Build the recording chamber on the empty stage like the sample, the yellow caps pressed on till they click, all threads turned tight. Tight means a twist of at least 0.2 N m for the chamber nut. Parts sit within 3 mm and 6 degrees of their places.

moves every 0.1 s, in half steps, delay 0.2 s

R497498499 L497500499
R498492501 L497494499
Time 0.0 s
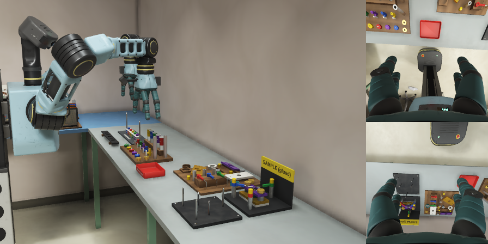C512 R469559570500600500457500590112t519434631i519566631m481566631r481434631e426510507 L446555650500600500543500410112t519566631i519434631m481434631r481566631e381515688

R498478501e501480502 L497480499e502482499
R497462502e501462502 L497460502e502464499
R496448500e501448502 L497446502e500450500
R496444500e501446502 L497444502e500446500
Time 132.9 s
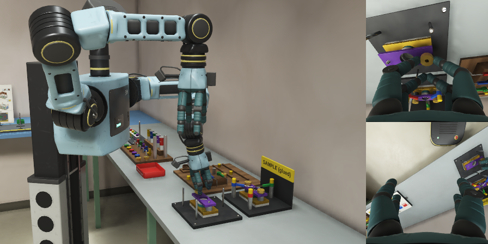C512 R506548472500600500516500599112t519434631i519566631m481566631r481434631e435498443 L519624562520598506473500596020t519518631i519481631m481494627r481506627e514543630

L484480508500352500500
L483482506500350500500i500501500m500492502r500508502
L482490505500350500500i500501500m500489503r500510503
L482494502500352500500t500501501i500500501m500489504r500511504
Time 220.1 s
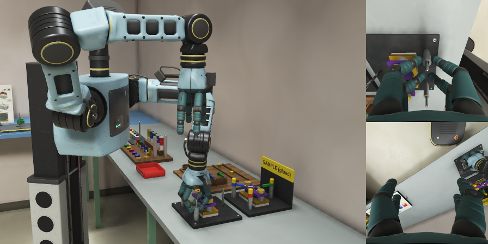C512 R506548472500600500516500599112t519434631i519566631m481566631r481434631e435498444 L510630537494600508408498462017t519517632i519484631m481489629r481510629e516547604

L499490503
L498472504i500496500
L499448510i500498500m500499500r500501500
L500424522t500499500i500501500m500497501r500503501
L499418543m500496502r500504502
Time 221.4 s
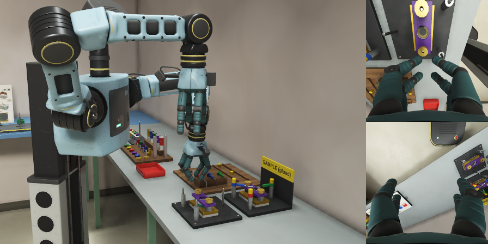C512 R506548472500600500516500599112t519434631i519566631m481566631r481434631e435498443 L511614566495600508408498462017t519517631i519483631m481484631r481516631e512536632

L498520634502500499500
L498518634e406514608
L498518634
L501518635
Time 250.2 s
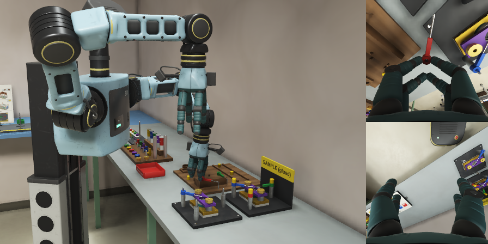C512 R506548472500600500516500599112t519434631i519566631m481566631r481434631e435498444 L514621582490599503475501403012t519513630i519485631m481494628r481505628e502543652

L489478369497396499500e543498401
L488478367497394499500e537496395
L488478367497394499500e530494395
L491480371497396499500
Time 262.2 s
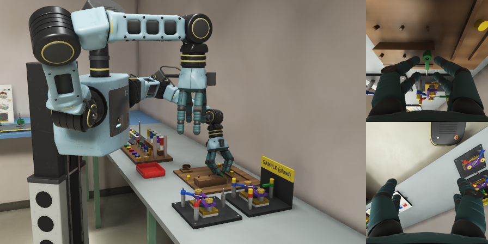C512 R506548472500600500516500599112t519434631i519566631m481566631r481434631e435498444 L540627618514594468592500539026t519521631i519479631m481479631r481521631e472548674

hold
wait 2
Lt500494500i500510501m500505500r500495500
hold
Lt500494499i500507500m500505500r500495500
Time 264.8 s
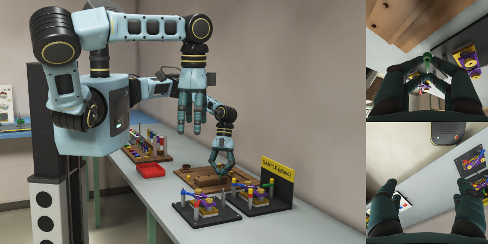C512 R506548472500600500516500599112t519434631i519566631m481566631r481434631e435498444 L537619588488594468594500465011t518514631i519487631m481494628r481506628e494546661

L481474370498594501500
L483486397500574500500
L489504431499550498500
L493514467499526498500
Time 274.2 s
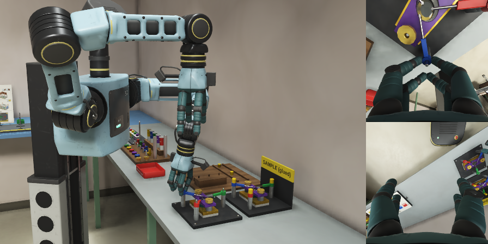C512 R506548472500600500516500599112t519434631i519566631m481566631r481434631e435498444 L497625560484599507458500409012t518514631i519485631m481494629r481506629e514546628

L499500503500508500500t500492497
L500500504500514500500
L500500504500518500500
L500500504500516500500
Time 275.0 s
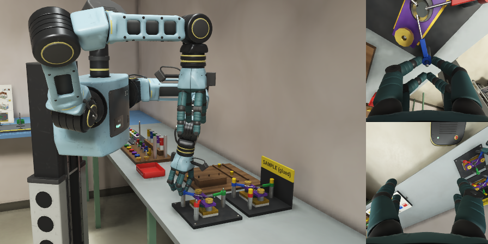C512 R506548472500600500516500599112t519434631i519566631m481566631r481434631e435498444 L497625561485598509448500414012t518514631i519485631m481494629r481506629e514546628

L499500503500504500500
L499500503500508500500
L499500503500512500500
L499498503500512500500
hold
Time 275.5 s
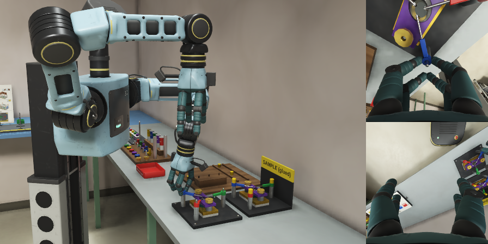C512 R506548472500600500516500599112t519434631i519566631m481566631r481434631e435498444 L497625561485598509446500416012t518514631i519485631m481494629r481506629e514546628

hold
hold
Lt500494498i500511496m500507497r500493497
Lt500498499i500504499m500502499r500498499
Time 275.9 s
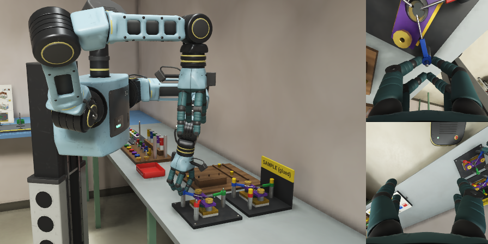C512 R506548472500600500516500599112t519434631i519566631m481566631r481434631e435498444 L498625561486598510442500419012t518514631i519485631m481494629r481506629e514546627

Lt500501500i500499500m500499500r500501500
Lt500503500i500497500m500497500r500503500
Lt500505500i500495500m500495500r500505500
Lt500508500i500492500m500489501r500512501
Lt500505500i500496500m500489501r500512501
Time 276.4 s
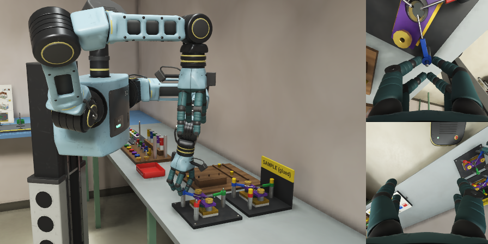C512 R506548472500600500516500599112t519434631i519566631m481566631r481434631e435498444 L498625561486598510442500419016t518515631i519483631m481492630r481507630e514546627

Lt500502500m500491501
L498496501
L498482504m500497500r500503500
L500462507i500501500
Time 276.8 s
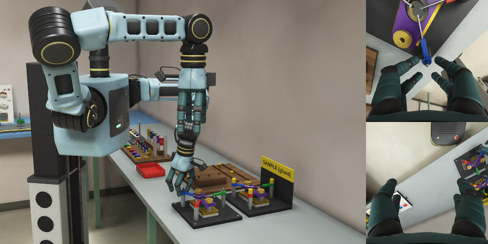C512 R506548472500600500516500599112t519434631i519566631m481566631r481434631e435498444 L498625561486598510442500419027t518522631i519478631m481482631r481518631e514546627

L503444527499500498500m500499500
L508436550
L514458581499502498500
L520486606499502498500
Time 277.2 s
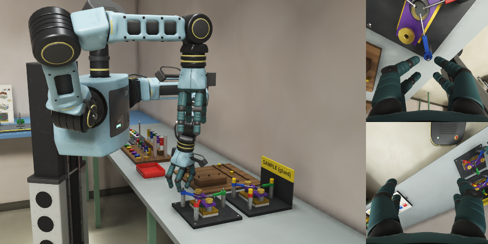C512 R506548472500600500516500599112t519434631i519566631m481566631r481434631e435498444 L498620562486599510442500419026t518521631i519479631m481479631r481521631e514543630

L523512621499502498500
L523526628498502497500e420510613
L523532628e412512607
L520534627500504496500e403512600
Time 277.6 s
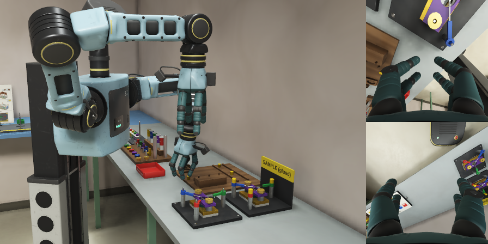C512 R506548472500600500516500599112t519434631i519566631m481566631r481434631e435498444 L501616578487599508441499419026t518521631i519479631m481479631r481521631e506541647

L518536628e395520591
L512536630500504496500
L505536630
L498534627501502497500
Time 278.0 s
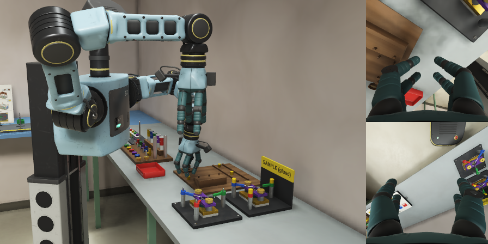C512 R506548472500600500516500599112t519434631i519566631m481566631r481434631e435498443 L505621599489599507440499420026t518521631i519479631m481479631r481521631e490543664

L489532616501502497500
L487528601501502497500
L485522576
L487514554
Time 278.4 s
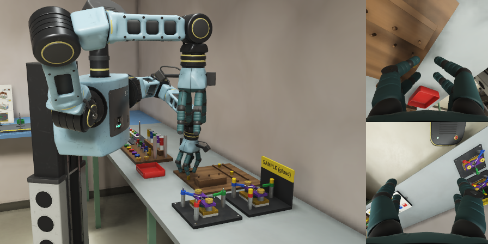C512 R506548472500600500516500599112t519434631i519566631m481566631r481434631e435498444 L506627619491599506439499421026t518521631i519479631m481479631r481521631e469548675

L492508531
hold
hold
hold
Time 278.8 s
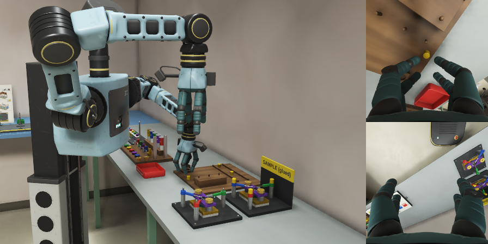C512 R506548472500600500516500599112t519434631i519566631m481566631r481434631e435498444 L504630630491599506439499421026t518521631i519479631m481479631r481521631e457549678

hold
hold
hold
L499498498
hold
hold
L499500498
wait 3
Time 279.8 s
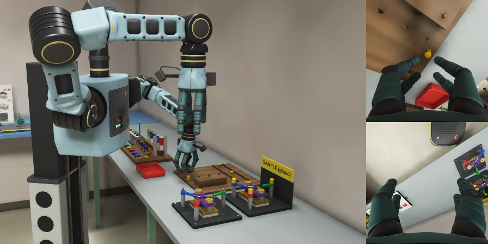C512 R506548472500600500516500599112t519434631i519566631m481566631r481434631e435498444 L504630630491599506439500421026t518521631i519479631m481479631r481521631e457549678

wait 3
L496510498
L496520498
L496526498
L499524498499500498500
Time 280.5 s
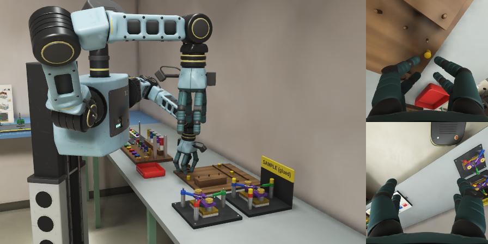C512 R506548472500600500516500599112t519434631i519566631m481566631r481434631e435498444 L503631630491599506439500421026t518521631i519479631m481479631r481521631e458549678

L499520498
L497518499
L497512499
hold
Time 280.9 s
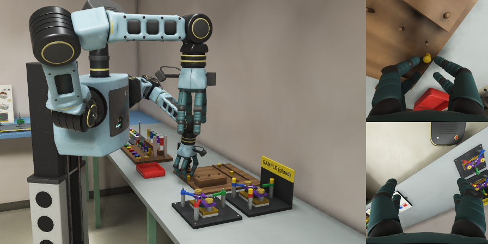C512 R506548472500600500516500599112t519434631i519566631m481566631r481434631e435498444 L503635630492599506439500421026t518521631i519479631m481479631r481521631e460549677

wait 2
Lt500496500i500505500m500504500r500496500
hold
Lt500496500i500506500m500504500r500496500
Lt500496500i500506500m500504500r500496500
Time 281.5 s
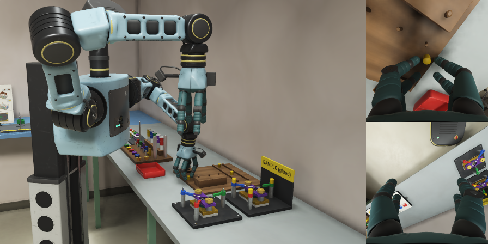C512 R506548472500600500516500599112t519434631i519566631m481566631r481434631e435498444 L503636630492599506439500421025t518521631i519479631m481480631r481521631e460549677

Lt500496500i500505500m500504500r500496500
Lt500496500i500506499m500504500r500496500
Lt500498500i500502499m500504500r500496500
Lt500501500i500501499m500504500r500496500
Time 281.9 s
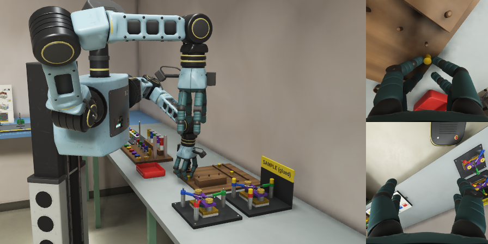C512 R506548472500600500516500599112t519434631i519566631m481566631r481434631e435498444 L503636630492599506439500421013t518515631i519486631m481485631r481516631e460549677

Lm500504500r500496500
Lt500497499i500506498m500503499r500497499
Lt500492497i500511496m500508496r500492496
Lt500488495i500516493m500513493r500487493
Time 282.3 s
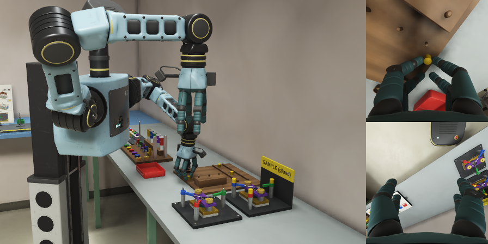C512 R506548472500600500516500599112t519434631i519566631m481566631r481434631e435498444 L503636630492599506439500421013t518516631i519487631m481489631r481512631e460549677

Li500516493
L497492499m500509496r500491496
L499482498t500490497
L500466493
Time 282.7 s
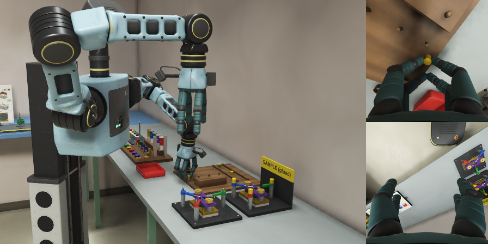C512 R506548472500600500516500599112t519434631i519566631m481566631r481434631e435498444 L503636630492599506439500421009t518513630i519488631m481494628r481506628e460549677

L504454481
L514452448
L521456415
L521462384
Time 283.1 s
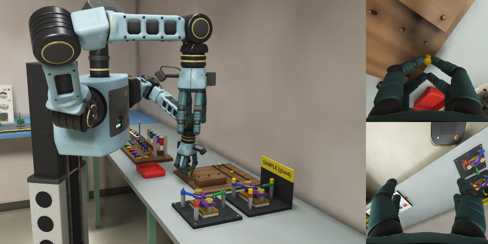C512 R506548472500600500516500599112t519434631i519566631m481566631r481434631e435498444 L504632629492600506439500421008t518513630i519488631m481494628r481506628e459549678

L511464369
L492466362
L478466362e625482424
L468466361e618480410
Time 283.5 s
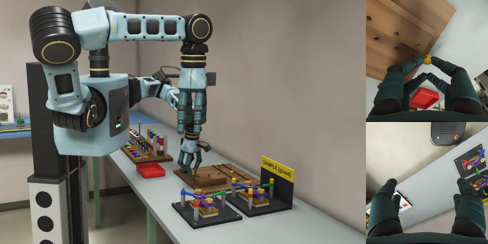C512 R506548472500600500516500599112t519434631i519566631m481566631r481434631e435498444 L507625612492599506439500421008t518513631i519488631m481494628r481506628e476547673

L466466362e612480397
L466466362e604484384
L466468362e593486374
L467470371e576488378
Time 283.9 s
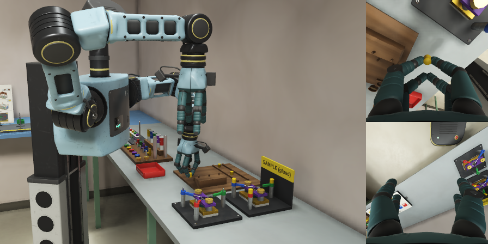C512 R506548472500600500516500599112t519434631i519566631m481566631r481434631e435498444 L504620589492599507439501421008t518513631i519488631m481494628r481506628e497544658

L470478386
L479494419
L486512452
L493516478
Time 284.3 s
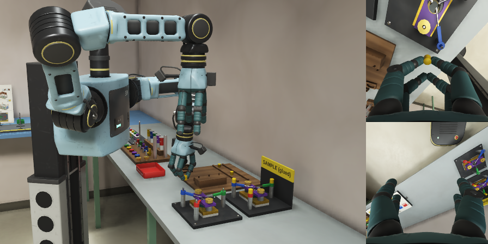C512 R506548472500600500516500599112t519434631i519566631m481566631r481434631e435498444 L499615568492599507438501421008t518513631i519488631m481494628r481506628e511542638

hold
hold
hold
hold
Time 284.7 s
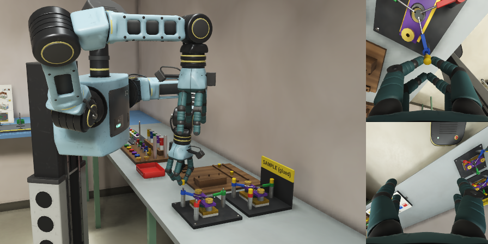C512 R506548472500600500516500599112t519434631i519566631m481566631r481434631e435498444 L497616561492599506439500421008t518513631i519488631m481494628r481506628e513543631

hold
hold
L498500504
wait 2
L499500503
hold
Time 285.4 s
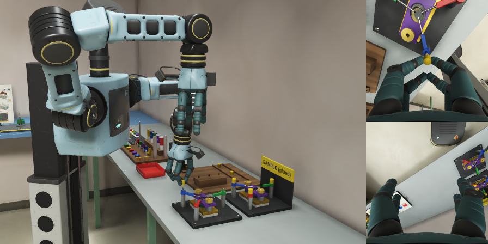C512 R506548472500600500516500599112t519434631i519566631m481566631r481434631e435498444 L497616561492600506439500421008t518513631i519488631m481494628r481506628e513543631

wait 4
L500506500
L501514502
L501518502
L500516500
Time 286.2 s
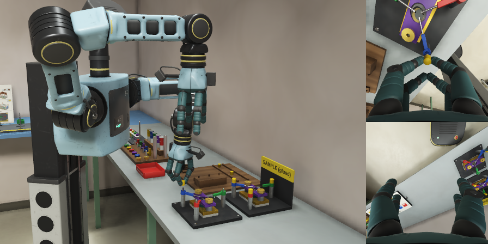C512 R506548472500600500516500599112t519434631i519566631m481566631r481434631e435498444 L497617562492599506439500421008t518513631i519488631m481494628r481506628e513543632

L498514501
L498514501
L498514501
L498514501
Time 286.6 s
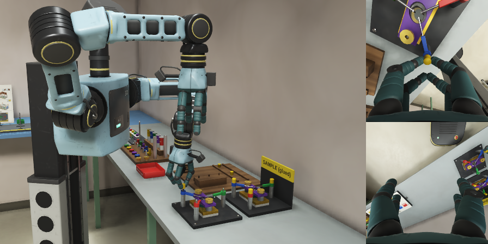C512 R506548472500600500516500599112t519434631i519566631m481566631r481434631e435498444 L498620562492599506439500421008t518513631i519488631m481494628r481506628e513545631

hold
hold
hold
Lt500493497i500512495m500506497r500494497
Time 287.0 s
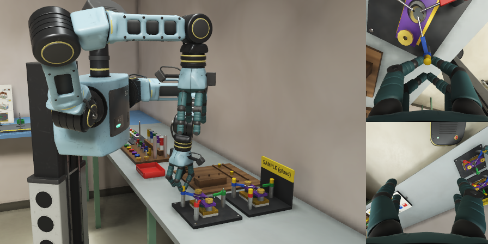C512 R506548472500600500516500599112t519434631i519566631m481566631r481434631e435498444 L498622562492599506439500421008t518513631i519488631m481494628r481506628e513546631

Lt500498499i500504499m500502499r500498499
Lt500501500i500499500m500499500r500501500
Lt500503500i500497500m500497500r500503500
Lt500503500i500497500m500497500r500503500
hold
L498498501t500501500m500496501r500503501
L498486501i500499500m500495501r500505501
L498474501503500501500i500499500m500494502r500506502
L498466501504500502500i500499500m500495502
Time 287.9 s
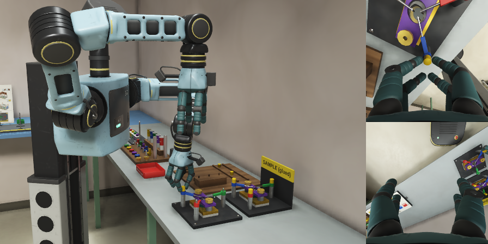C512 R506548472500600500516500599112t519434631i519566631m481566631r481434631e435498444 L498622562492599506439500421016t518517631i519485631m481491629r481510629e513546631

L498466501504500507500i500499500m500496501r500504501
L500476500m500497501r500503501
hold
hold
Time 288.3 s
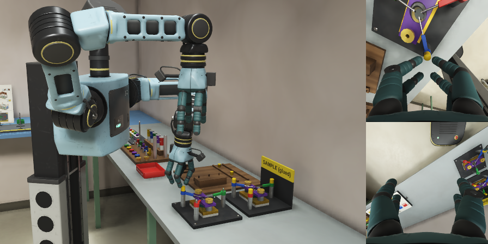C512 R506548472500600500516500599112t519434631i519566631m481566631r481434631e435498444 L498617562491599507439500421017t518517631i519484631m481485631r481515630e513544631

hold
Lt500496500i500505500m500505500r500496500
hold
Lr500496500
Lt500496500i500505500m500505500r500496500
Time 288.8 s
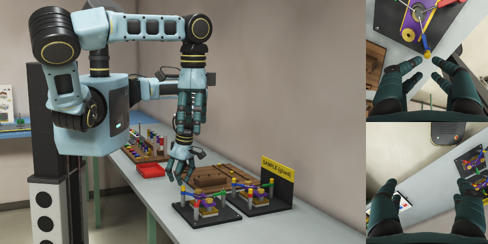C512 R506548472500600500516500599112t519434631i519566631m481566631r481434631e435498444 L498616561489599508439500421016t518516631i519484631m481484631r481517631e513543631

Lt500496500i500505500m500505500r500496500
Li500505500m500505500r500496500
Lt500496500i500505500m500505500r500496500
Lt500496500i500505500m500505500r500496500
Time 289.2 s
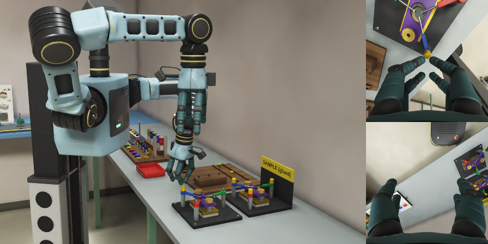C512 R506548472500600500516500599112t519434631i519566631m481566631r481434631e435498444 L498616561489599508439500421005t518511631i519490631m481490631r481512631e513543631

L498500501t500496500r500496500
L498504501t500498500i500501500m500501500
L498508501t500497499i500506498m500506498r500494498
L498514501t500496498i500507497m500507497
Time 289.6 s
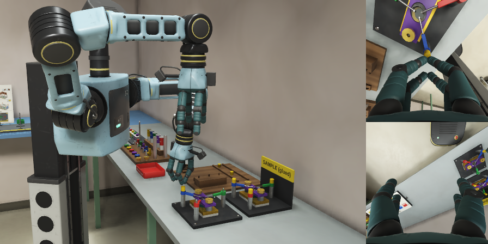C512 R506548472500600500516500599112t519434631i519566631m481566631r481434631e435498444 L498616561489599508439500421000t518507631i519494632m481494632r481508631e513544631

L498516501
L498518501
L497518502t500497499
L497522502t500495498i500510496m500509496r500491496
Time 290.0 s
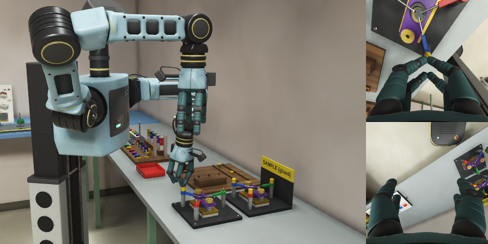C512 R506548472500600500516500599112t519434631i519566631m481566631r481434631e435498444 L498618561489599508439500421000t518507631i519494631m481495631r481507631e514544630

L497526502
hold
hold
L497524502
